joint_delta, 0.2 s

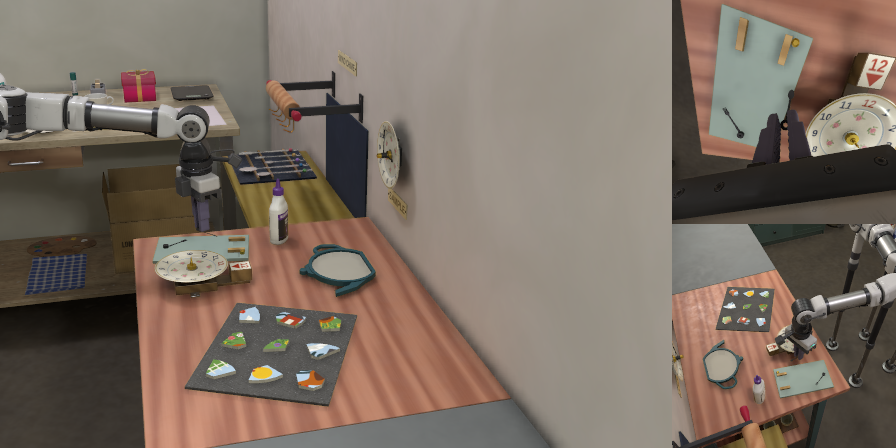R joints -86 87 97 95 95 82 -31, 666 336 88, 3 2 -100, 37 -93 -1, 10. Torso joints 632. Base. Camera 549 -1207 744, 24 89 -39, 97 -26 1

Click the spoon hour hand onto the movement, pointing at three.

R485494491512478496600497 B500500500
